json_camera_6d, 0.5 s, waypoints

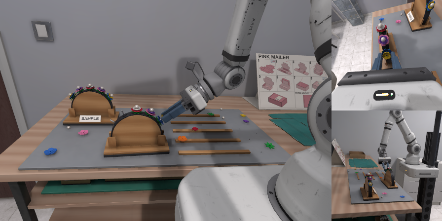R 1 18 562, -82 55 13, -6 -32 94, 24. Base. Camera 367, 5 -91 -41
{"arm": {"position": [0.001, 0.018, 0.562], "rotation": [-0.564, -0.770, -0.300, -0.064, -0.321, 0.945], "gripper": 0.024}, "base": [0.000, 0.000, 0.000]}

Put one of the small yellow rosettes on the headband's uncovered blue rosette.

{"arm": {"position": [-0.003, 0.020, 0.563], "rotation": [-0.569, -0.764, -0.305, -0.062, -0.330, 0.942], "gripper": 0.023}, "base": [0.001, 0.000, 0.000]}
